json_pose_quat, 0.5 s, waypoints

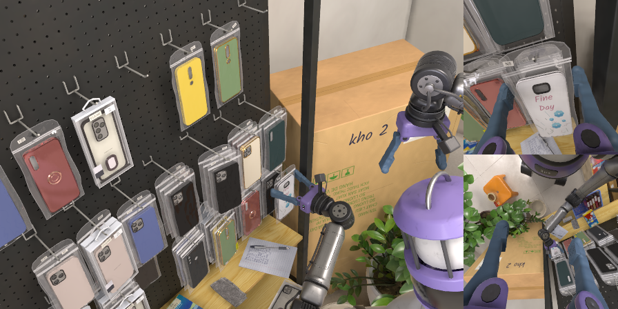R 308 11 706, 0 0 -100, 0 100 0, 100. L 663 234 317, 71 71 -1, 71 -71 0, 97. Camera -409 343 1388, 75 4 -66, -1 -100 -7
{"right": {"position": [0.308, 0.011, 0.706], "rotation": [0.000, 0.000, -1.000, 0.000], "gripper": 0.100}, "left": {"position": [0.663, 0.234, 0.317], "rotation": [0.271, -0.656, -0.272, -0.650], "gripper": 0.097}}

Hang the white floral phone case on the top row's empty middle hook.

{"left": {"position": [0.597, 0.221, 0.367], "rotation": [0.271, -0.655, -0.272, -0.651], "gripper": 0.092}}
